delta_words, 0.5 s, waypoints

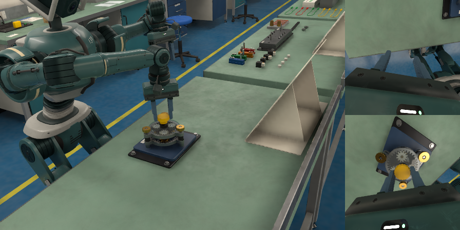R -66 550 1045, 1 100 -1, -98 1 -19, 40. L -57 483 1426, 12 98 -17, -79 0 -61, 61. Base. Camera 669, -3 46 89, 100 6 0

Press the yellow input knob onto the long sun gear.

R down 6 close 11 L right 0 B500500500
